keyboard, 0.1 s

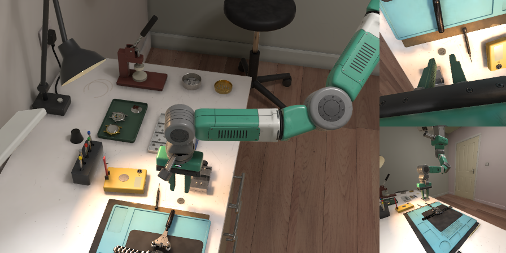R -16 1167 991, 0 100 0, -98 0 20, 27. Base. Camera 1230, 1 69 72, 100 -1 0

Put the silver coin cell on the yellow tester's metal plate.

> f10
